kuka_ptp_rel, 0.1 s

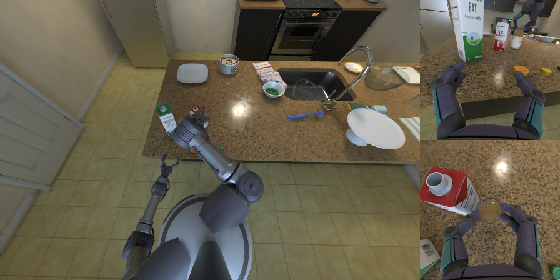R joints 110 -8 -34 87 106 3 42, 433 -384 1024, 39 -59 -70, -84 -55 0, 26, tips 0 -19 96, 8 19 97, -8 18 97. L joints 30 10 117 73 10 -8 -69, 387 -103 969, 56 -83 -4, -83 -56 0, 65, tips 0 39 96, 8 -38 97, -8 -38 97. Torso joints 453. Camera 29 -46 1675, 36 -34 -87, -69 -72 0

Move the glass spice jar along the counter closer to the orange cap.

R: PTP_REL {A1 1.53, A2 -1.63, A3 4.54, A4 0.73, A5 2.54, A6 5.35, A7 -0.58}
R: GRIP(11.1)
L: GRIP(65.3)
